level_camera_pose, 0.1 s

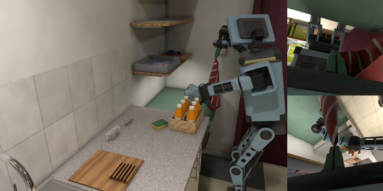R 561 357 1758, -37 88 -29, 63 0 -78, 1. L 543 762 1714, 83 46 -32, 35 0 93, 2. Base. Camera 1659, -1 36 93, 100 2 0
R640589690463588471563500422001 L636691679583546468535500593002 B500500500

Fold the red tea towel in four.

R640588692463589474557500418001 L635688679582547469535500593000
